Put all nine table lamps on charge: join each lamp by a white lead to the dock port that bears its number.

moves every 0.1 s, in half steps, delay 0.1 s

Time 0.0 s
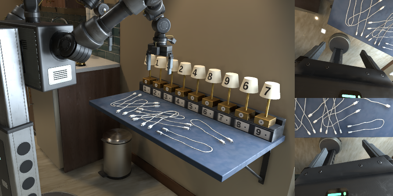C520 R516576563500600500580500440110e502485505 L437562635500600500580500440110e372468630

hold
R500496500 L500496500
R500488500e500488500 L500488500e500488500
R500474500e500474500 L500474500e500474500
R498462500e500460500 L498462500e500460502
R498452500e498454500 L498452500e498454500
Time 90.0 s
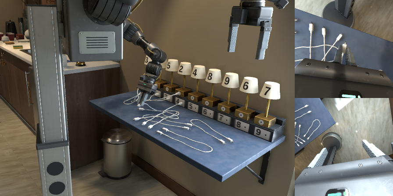C520 R570532440500600500535500406110e526441399 L496634601470589466425499566012e472536647

L536500505500456500500
L534500505498458500500
L534500507500458500500
L534500507500458498500
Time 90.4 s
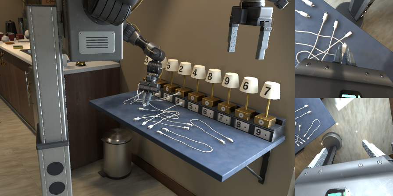C520 R570532440500600500535500406110e526441399 L502634602479589459410500544012e469537649

L536500507500456498500
L534500505500458500500
L536500505500458500500
L536500507500458500500
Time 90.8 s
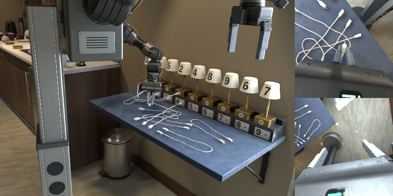C520 R569532440500600500535500406110e526441399 L509634603494589455401500513012e464539650

L534500507500456498500
L534498505500456498500
L532500505500458500500
L536500507500458500500
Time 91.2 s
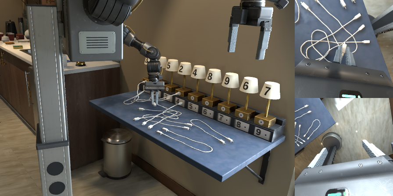C520 R570532440500600500535500406110e526441399 L515634604506589455401500487012e460541651

L534500507500458500500
L536498507500458500500
L534500505500458498500
L534500505500458498500
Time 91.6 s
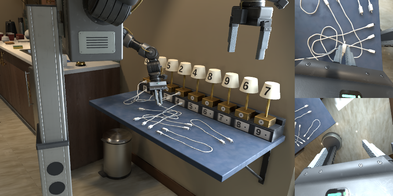C520 R570532440500600500535500406110e526441399 L523634605519589459410500456012e457544651

L534500505500458500500
L536498505500458500500
L534500505500458500500
L534500507500456498500
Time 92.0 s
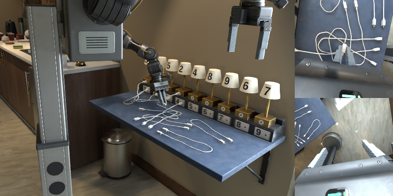C520 R569532440500600500535500406110e526441399 L529634606529589465424500435012e456546650

L534500507500458500500
L534500505500458500500
L536500505500458500500
L536500505500458500500
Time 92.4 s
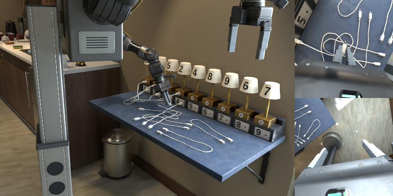C520 R570532440500600500535500406110e526441399 L536634607538589475446500416012e456549648

L536500507500458500500
L536498505502456500500
L534500507502456500500
L534500505500458498500
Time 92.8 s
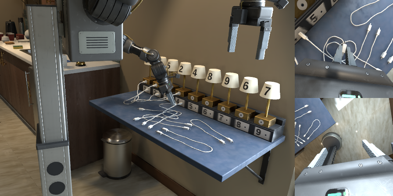C520 R570532440500600500535500406110e526441399 L543634609543589487473500404012e459553645

L534500507500458498500e526512476
L534500505500458500500
L536498505500456500500
L534500507500456500500
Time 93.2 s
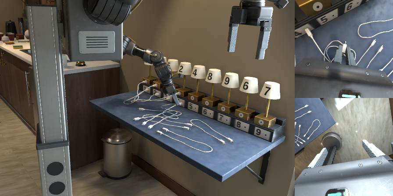C520 R570532440500600500535500406110e527441399 L550634610546589500501500400012e464555640

L536498507502458500500
L534500507502458500500
L534500505500458500500
L534502505500456500500
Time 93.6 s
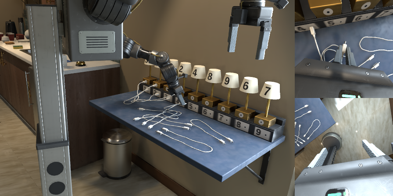C520 R570532440500600500535500406110e527441399 L557634611543589514530500405012e470559633

L536508505500458500500
L538534505500462500500e550508446
L541558509500468500500
L543558519502478500500
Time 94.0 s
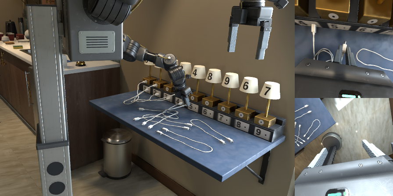C520 R570532440500600500535500406110e527441399 L565638612537589526558500419012e482561620

L542540527502488500500
L528516522
L511504509500500498500
L500500502
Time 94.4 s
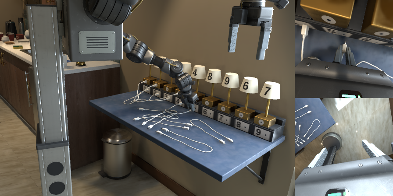C520 R570532440500600500535500406110e527441399 L571645616534589529565500424012e488560613

hold
hold
hold
L503498510
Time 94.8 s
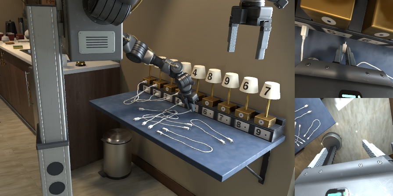C520 R569532440500600500535500406110e527441399 L571645616535589529565500424012e487560614

L504496520
L508496525
L510498521
L515498515
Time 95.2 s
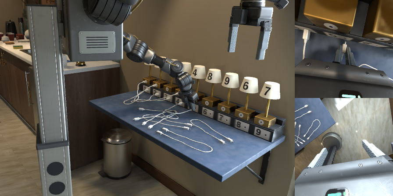C520 R570532440500600500535500406110e527441399 L573645620535589529565500424012e489559614

L517500513
L521500516
L523500518
hold
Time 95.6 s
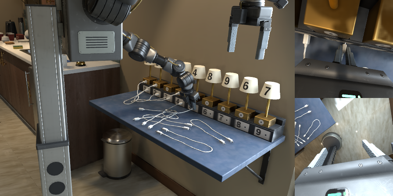C520 R569532440500600500535500406110e527441399 L574645621534590529565500424012e491558612

L513500511
hold
hold
hold
L506500504
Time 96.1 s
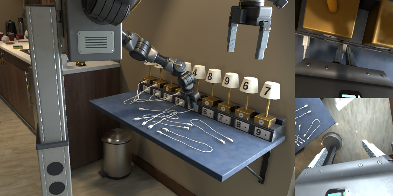C520 R569532439500600500535500406110e527441399 L575645622534590529564500424012e493557611

L500500500502500496513
L498500498
hold
hold
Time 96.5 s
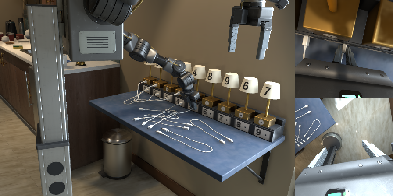C520 R570532440500600500535500406110e527441399 L575645622535589529565500424025e491558612

L496496496500500500500
L489476489
L477454482e475498540
L462434469
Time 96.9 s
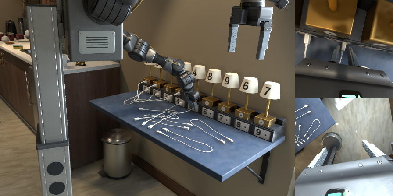C520 R570532440500600500535500406110e527441399 L574642620535589529565500424025e490558614

L447426458
L440426451
L445436455
L466460471
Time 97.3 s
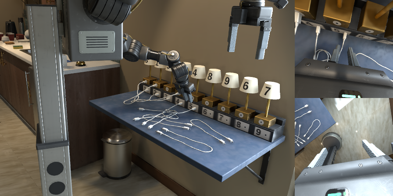C520 R569532440500600500535500406110e527441399 L562627611535589529564500423025e479562622

hold
hold
hold
hold
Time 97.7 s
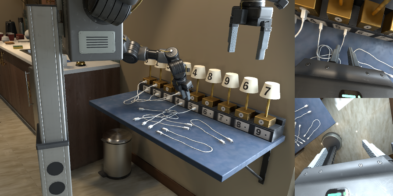C520 R570532440500600500535500406110e527441399 L561625610535589529565500424025e479563621

hold
L502496498498494496500
L508496497495484490500
L512494499491470483500e483522489
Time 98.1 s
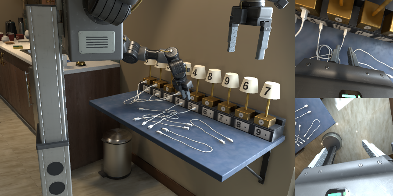C520 R570532440500600500535500406110e527441399 L561624609536588530568497427025e478563621

L511490507490456479500e474534480
L503488516486442475500e462544475
L488488527484430475500e454548472
L464496543482416476500e444554469
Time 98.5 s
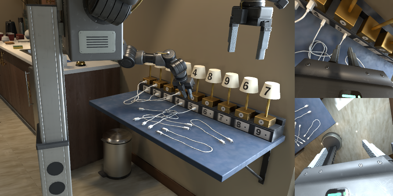C520 R570532440500600500535500406110e527441399 L563623611538586534585482451025e474568618

L437504555479406482500e438554467
L405514563475396486500e431554464
L379524560472392494500e427548462
L355534553472390500500e423544462
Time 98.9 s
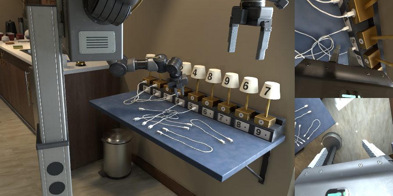C520 R570532440500600500535500406110e527441399 L546625624519590540592470525025e459582608

L341540535469394506500e425538462
L340538521469400510500e426532466
L347536504469408512500e432526466
L368530493473420512500e442520473
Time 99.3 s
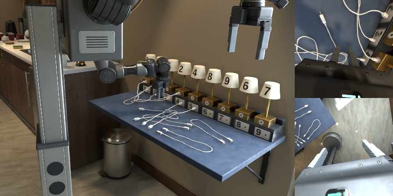C520 R570532440500600500535500406110e527441399 L519631629494597525560483578025e448587602

L394522490477438510500e453514480
L423514488483454507500
L453508490490472505500
L476504494496486504500
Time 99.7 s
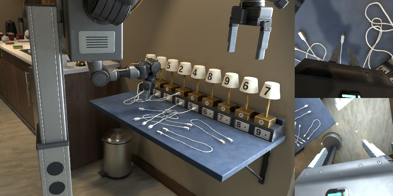C520 R569532440500600500535500406110e527441399 L499635626482598505524499597025e437591597

hold
hold
hold
L500520500501498510500
L500540498504496520500
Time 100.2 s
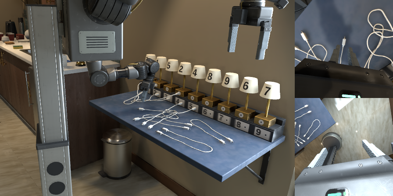C520 R570532440500600500535500406110e527441399 L498636626481598504522500598025e437591597

L500550500506494527500
L498548500506494529500
L494542502506496527500
L490534501504498522500
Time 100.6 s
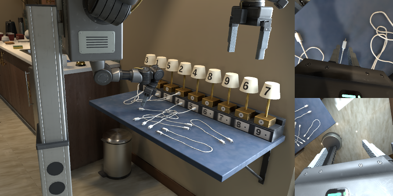C520 R570532440500600500535500406110e527441399 L498644626466594506519500598025e443589600

L488524503503500514500
L490516501
L494510500
L498504500
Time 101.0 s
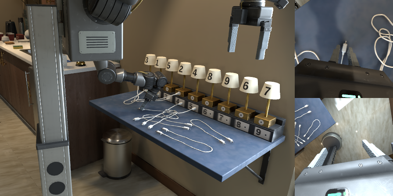C520 R570532440500600500535500406110e527441399 L496650627455589508518500598025e447588601

hold
L500500500500500500475
hold
hold
hold
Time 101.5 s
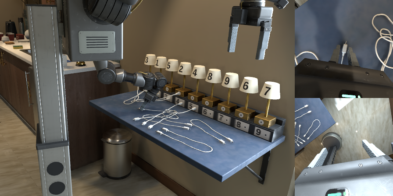C520 R570532440500600500535500406110e527441399 L495650626455589508518500598012e447588601

hold
hold
L500498500500500498500
L500490500499500490500
L500482500496500480500
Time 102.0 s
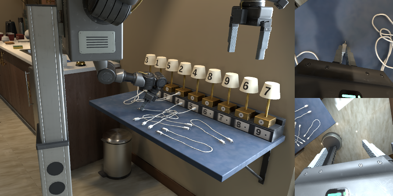C520 R570532440500600500535500406110e527441399 L496650626457590508518500598012e446588601

L500472500494500471500
L502462500493504465500
L510446499494514471500
L520436498495524482500
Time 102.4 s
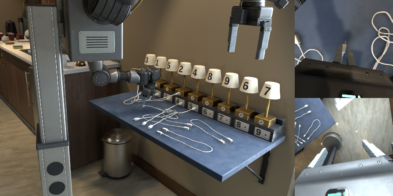C520 R570532440500600500535500406110e527441399 L496644627475597505520500598012e439590598

L534448497498534494500
L540470497500538500500
L544488498502542504500
L542492497502542504500
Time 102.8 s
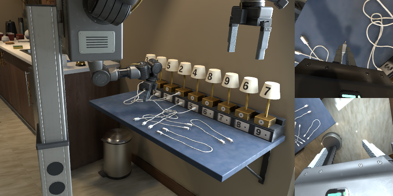C520 R570532440500600500535500406110e527441399 L504635626481598510545500589012e440590598

L543494495502542504500
L543492495502542504500
L543494495504540502500
L543494495504542502500
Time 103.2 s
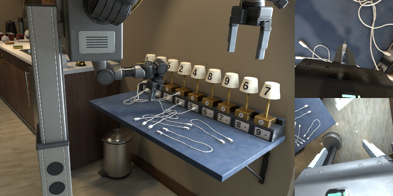C520 R569532440500600500535500406110e527441399 L511634625481597516566500575012e445589599

L542494497504542502500
L542492497504542504500
L542492497504540502500
L543494495504540502500
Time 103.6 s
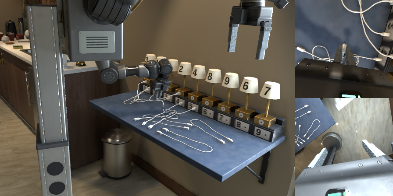C520 R570532440500600500535500406110e527441399 L519632624484596524584500553012e450587601

L544494496506542502500
L543494495506542502500
L542494497504542500500
L542494497504542500500
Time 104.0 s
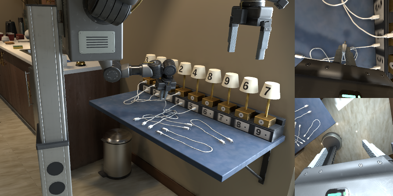C520 R570532440500600500535500406110e527441399 L529631624492595532597500524012e456585602

L543494495504542500500
L543492495506542498500
L543492495504540498500
L542492497506542498500
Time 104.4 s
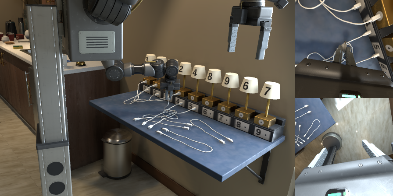C520 R570532440500600500535500406110e527441399 L536630623500593536600500499012e458584603

L542492497504542498500
L540494497504542498500
L543494495504542498500
L544494496506542498500
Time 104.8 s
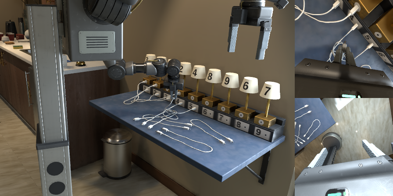C520 R570532440500600500535500406110e527441399 L546629622513592537594500467012e461582605

L542494497506540496500
L540494497504540496500
L540492497502542496500
L543494495502542496500e517486515
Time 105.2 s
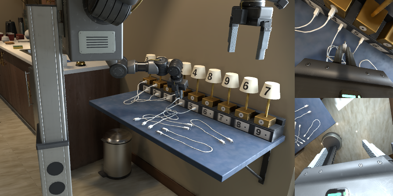C520 R570532440500600500535500406110e527441399 L553628621523591536584500445012e463580607

L544504496504540496500e518482522
L544516500504536496500e522478522
L545524512500524498500e529476514
L544522524
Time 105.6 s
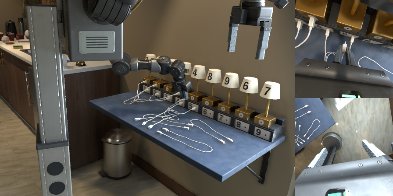C520 R570532440500600500535500406110e527441399 L562629621534589531566501425012e467577610

L530514521
hold
hold
hold
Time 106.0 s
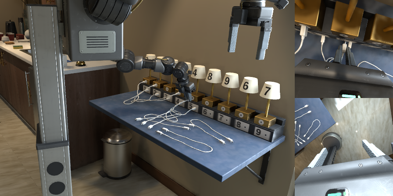C520 R570532440500600500535500406110e527441399 L567632624534589529565500424012e472573611

hold
hold
hold
L503498510
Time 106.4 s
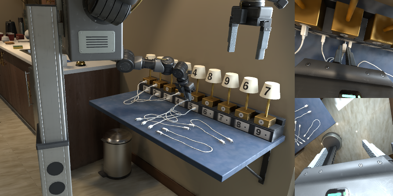C520 R570532440500600500535500406110e527441399 L567632624535589529565500424012e472573612

L504496520
L508496523
L511498519
L515498517
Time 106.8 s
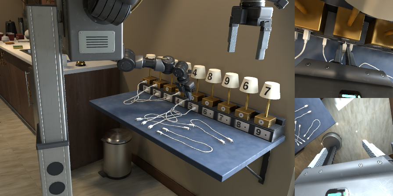C520 R570532440500600500535500406110e527441399 L568631627534589529565500424012e473572612

L517498515
L519500516
L521500518502500498500
L519502518
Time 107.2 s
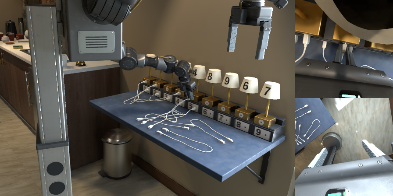C520 R569532439500600500535500406110e527441399 L570631630534590529565500424012e477570613

hold
hold
hold
L506500504
L500500500500500498513
